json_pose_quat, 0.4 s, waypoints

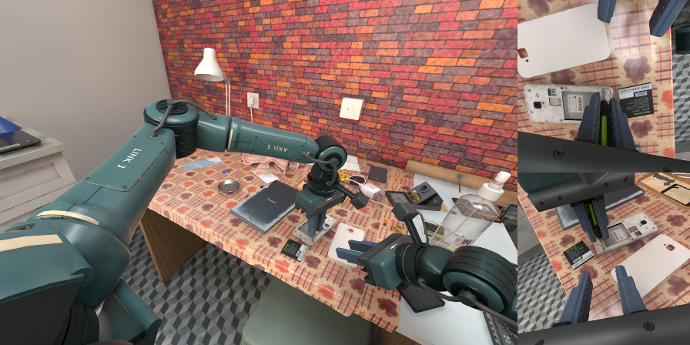R 472 73 77, 33 75 -58, 92 -40 0, 30. L 511 163 59, 1 -1 -100, -92 38 -1, 11. Base. Head 35 30. Camera 103 52 455, 71 49 -51, 57 -82 0
{"right": {"position": [0.472, 0.073, 0.077], "rotation": [0.250, -0.743, -0.488, -0.384], "gripper": 0.030}, "left": {"position": [0.511, 0.163, 0.059], "rotation": [0.003, -0.555, 0.832, -0.006], "gripper": 0.011}, "base": [0.000, 0.000, 0.000], "head": [0.611, 0.532]}

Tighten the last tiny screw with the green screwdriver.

{"right": {"position": [0.472, 0.072, 0.077]}, "left": {"position": [0.510, 0.163, 0.055], "rotation": [0.002, -0.121, 0.993, -0.003], "gripper": 0.000}}
